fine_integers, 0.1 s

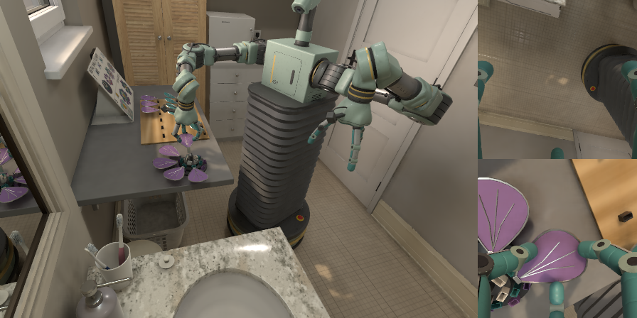R 553 -89 80, -6 -17 -98, -98 -20 9, 52, tips 0 -33 146, 30 16 146, -31 17 146. L 373 478 275, 0 0 -100, 40 -91 0, 142, tips 0 82 147, 71 -41 147, -71 -41 147. Base. Camera 1003 750 645, -55 -60 -58, -78 62 9
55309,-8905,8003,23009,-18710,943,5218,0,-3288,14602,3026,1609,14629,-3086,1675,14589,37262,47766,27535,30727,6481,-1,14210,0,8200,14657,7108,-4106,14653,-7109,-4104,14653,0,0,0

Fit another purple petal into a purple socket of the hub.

55275,-9043,6973,22984,-18761,965,3767,0,-2435,14361,1552,875,14118,-1666,954,14098,37285,47741,27539,30733,6483,12,14210,0,8202,14656,7109,-4107,14652,-7109,-4104,14653,-20,-18,-1
